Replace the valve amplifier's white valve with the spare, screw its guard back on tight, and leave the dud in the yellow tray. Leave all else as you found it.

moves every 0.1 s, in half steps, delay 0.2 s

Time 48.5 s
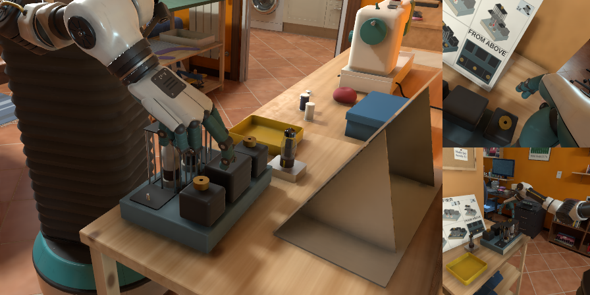C528 R491574388512597521588500452096t515489623i523605624m506603626r490540566l479539560e410539448

hold
hold
R496484511494480500500t500511501i501486501m500489499
R492472521489458502500
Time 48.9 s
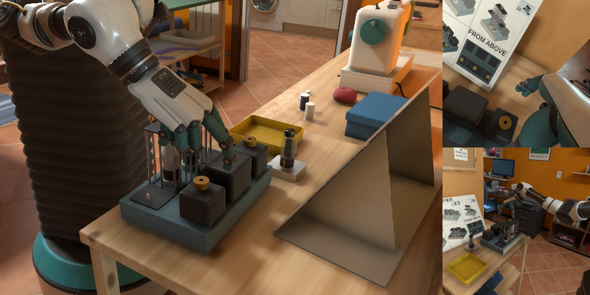C528 R491574388512597521588500452096t515488623i523605624m507606626r490540566l479539560e410539448

R488462532485446501500t500513501i500488500m500489500
R487464540485446501500t500512500i500490499m500487500
R483468551485446501500t500513500i500488500m500487500
R484468562485446501500t500512500i500488500m500488500
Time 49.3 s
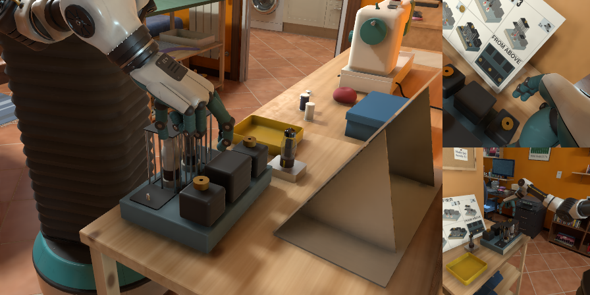C528 R489569391506599516597498477076t515501624i524590625m507594625r490540566l479539560e410537446

R481470576487446500500t500511500i500495500m500488500
R477474585489446500500t500504500i500495500m500495500
R475478591489444500500t500502500i500496500m500495500
R476484589489448500500t500503500
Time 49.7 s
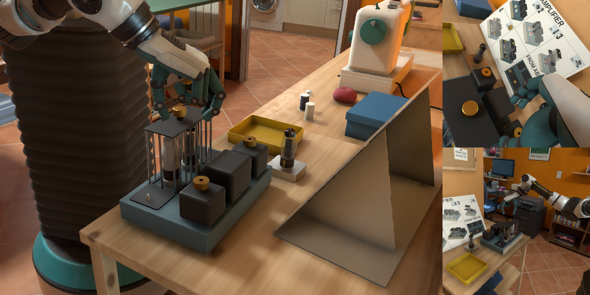C528 R486564404502600506599497515048t515515624i524578625m507578625r490540566l479539560e403536444

R484490560493466502500t500499500i499500500m499500500
R492494527t500508499i500496500m500496499r500500499l500500499
Rt500502500i500499500m500499500r500499500l500501500
Rt501511498i500495499m500494499r500500499l500500499
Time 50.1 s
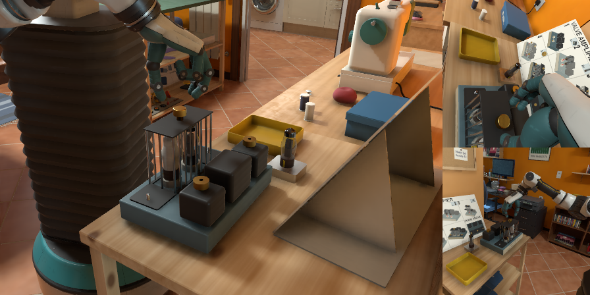C528 R481562417500600499590500543044t515517624i523575625m506576625r490540566l479539560e394534442

Rt500499500i500501500m500501500r500500501l500500501
hold
R499498504m500503501
R500514504
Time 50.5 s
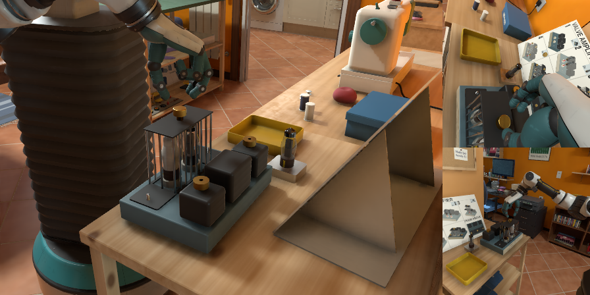C528 R482562417500600500590500543034t515523624i523572625m506572625r490540566l479539560e394534442

R502530505501500498500i500501500
R501534503l500500499
R499528502
R499524502
